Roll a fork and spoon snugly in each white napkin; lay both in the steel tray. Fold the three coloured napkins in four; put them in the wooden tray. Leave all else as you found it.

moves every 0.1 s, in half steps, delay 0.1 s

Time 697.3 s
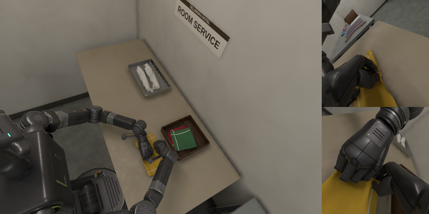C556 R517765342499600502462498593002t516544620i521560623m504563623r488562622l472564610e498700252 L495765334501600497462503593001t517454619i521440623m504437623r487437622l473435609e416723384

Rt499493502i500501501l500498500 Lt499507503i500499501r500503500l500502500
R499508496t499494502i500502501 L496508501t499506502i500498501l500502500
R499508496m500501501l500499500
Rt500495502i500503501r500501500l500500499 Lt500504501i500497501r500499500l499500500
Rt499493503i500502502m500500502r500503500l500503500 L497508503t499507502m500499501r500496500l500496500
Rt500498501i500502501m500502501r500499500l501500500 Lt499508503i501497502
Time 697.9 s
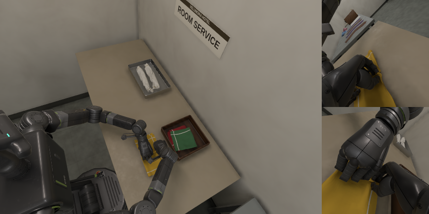C556 R517765342499600502462498593008t516538622i521560624m504562624r488560622l472561609e498700252 L495765334502600497462503592007t515462622i520441624m504438624r487441622l473439609e416723384

R499508496t500504499i500498499m500499500l500498500 Lt499509502i501497502
R500508494t501507498i500497499m500498500r500496500l500496500 L497508503t500509502i501497502m500500501
Rm500498500 Lt500505502i500499501m500502501r500502500l500502500
R499506496t501510497i500494499m500497500 L495508504t500498500i500501500m500501500r500506500l500506500
Rt501509497 Lt501490498i500504499m500502499
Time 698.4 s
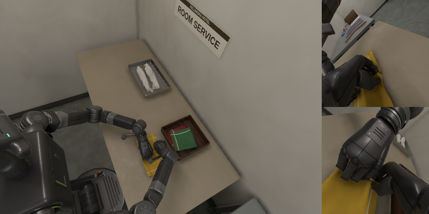C556 R517765342499600502462498593003t516541622i521559624m504560624r488558622l472560609e498700252 L495764334502600497462503593012t515466624i521440625m504438625r487438622l473436609e416723384

Rt500507498l500499500 L496508501t501488497i500506498m500503499r500505500l500505500
R499508496t501509497i500494498m500498499r500499500 Lt501489497i500506498m500503499
Ri500493498m500497499l500499500 L496506501t501489496i500506498m500504499
Rt501513495i499491497m500496499r500498499l500499500 Lt501487495i499507498m500504499r500501499l500501500
R498506494t502519491i499488495m500495498 Lt502483492i499510496m500505498r500501499
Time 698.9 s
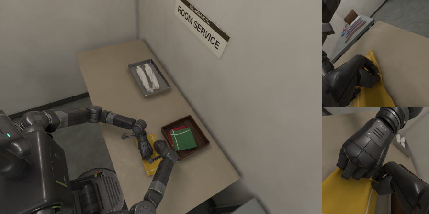C556 R517765342499600502462498593001t516543622i521559625m504559624r488557622l472558609e498700252 L495765334502600497462503592000t516458622i521443624m504441624r487444622l473442609e416723384

Rt502521490i499486495m500494498l500499500 Lt503480490i499512495m501506497r500502500l500501500
Rt503522488i500485494m500493497 L497508503t503477488i499514494m501506497l500501500
Rt503523488 Lt503476488i499515494
R499508496i499484494r500499500l500499500 Lm500506498
R499508496 L497506503l500501500
Li500516494
Rt503523488r500499500 Lt504476488
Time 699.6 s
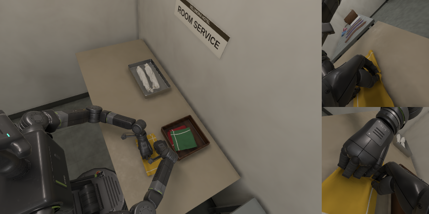C556 R517765342499600502462498593000t516544622i521559625m503558624r487555621l472557609e498700252 L494765334501600497462503593000t515457622i520443624m504443624r487446622l473444609e415723384

Rm501492497
Lm501507497r500501499l500501500
R501506496 Lt504475487
R501500496498502499500i499483494l500499500 L499498502
R499492498t503524488 L498490501502502501500
R499486498r500499500 L498484501i500517493
R498480499 L498478499r500501500
R497472497 L498472499
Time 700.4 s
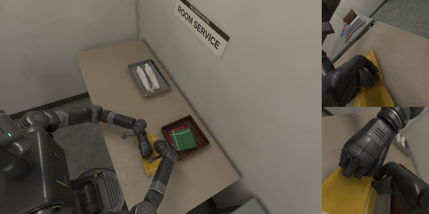C556 R517763342499600501463499593000t516544622i520559625m504558624r487554621l472556609e498699251 L495763335501600498463502593000t515456622i520443625m504443624r487447621l473445609e416722385

R498466499t503525487i500482493m500492497r500499500 L498468499
R498466499 L500466500
R498468499l500499500 L500466500
R498468499r500499500 L500468500
R498472501 L498472501
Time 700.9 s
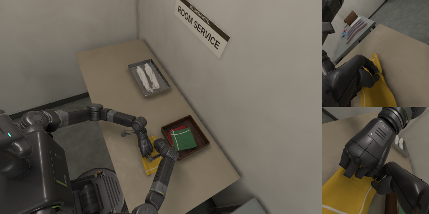C556 R517756341500600501463499593000t517544622i522558626m503558625r487553622l472555609e500695249 L495756335501600498463502593000t516456622i521443625m505443624r487447621l473445609e417720386

R498482501 L498482499
hold
hold
R498498499
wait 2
R498490501498500501500 L499490498502500499500
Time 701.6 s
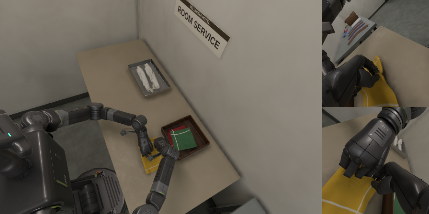C556 R517752341500600501463499593000t517544622i522558626m503558625r487553622l472555609e500694249 L495752335501600498463502593000t516456622i521443625m505443624r487447621l473445609e418719387

R498478501498500499500 L499480498504498501500
R498466501 L500466500504498499500
R498460499e508472498 L498458501503500497500
R498450499 L498448501503500495500
R499444498 L498444499503500495500
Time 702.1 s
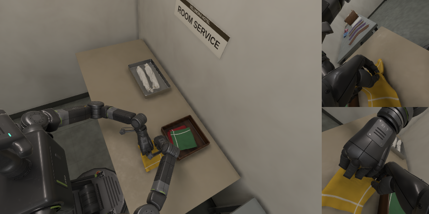C556 R517745342500600500463500593000t517544622i522558626m503558625r487553622l472555609e501690249 L495745335502600501463500593000t516456622i521443625m505443624r487447621l473445609e419716388

R499442498 L498440499502500493500
R499444498498502501500 L497440497503500495500
R499442498 L498440499503500495500
R499442496500502500500 L499442496503500495500
R501442496502504499500 L503442497503500495500
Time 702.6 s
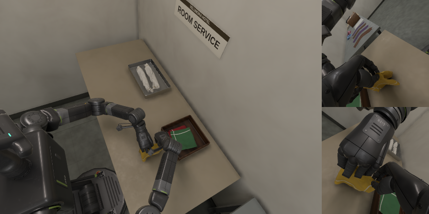C556 R517730341500600500464500593000t517544622i522558626m503558625r487553622l472555609e503682248 L495730335507600503462499593000t516456622i521443625m505443624r487447621l473445609e422710390

R507442494501504498500 L507442496503500495500
R512446492503506495500e504468491 L513444494503500495500
R518452491502506493500e503468489 L516452491503500495500
R525460485504508493500 L525460487502502493500
R532466481504508493500 L533468483502502493500
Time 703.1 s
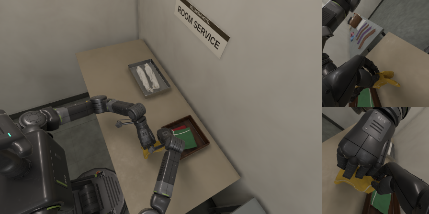C556 R521717340504600502468500595000t517544622i522558626m503558625r487553622l472555609e504675245 L498716333512599506462499593000t516456622i521443625m505443624r487447621l473445609e427703390

R543468476504510493500 L541470476504502493500
R546474473504510493500 L546474473504502493500
R548482470504510493500 L546480473504502493500
R546486471504510493500 L545484473504502493500
R544490471505510495500 L543490474504500493500
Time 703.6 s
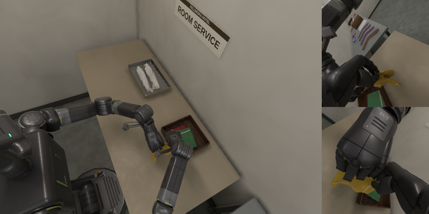C556 R533711333511599505477498597000t517544622i522558626m503558625r487553622l472555609e504672239 L511710327518598509464498593000t516456622i521443625m505443624r487447621l473445609e436697383

R542492472505508495500 L543492474502500493500
R542494472503508495500 L543494474502502493500
R542494472503508495500e498494484 L542492472502502493500
R538496473503508495500 L539494475503500495500
R531494477503506497500 L532494479503500495500
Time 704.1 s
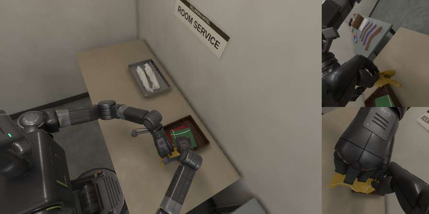C556 R545709326515599507484495599000t517544622i522558626m503558625r487553622l472555609e504672234 L523709320523597511465497594000t516456622i521443625m505443624r487447621l473445609e444692373

R522498483501504498500 L522498483
R516496491 L516498489
R507498496499502498500 L507498496499500498500
hold
hold
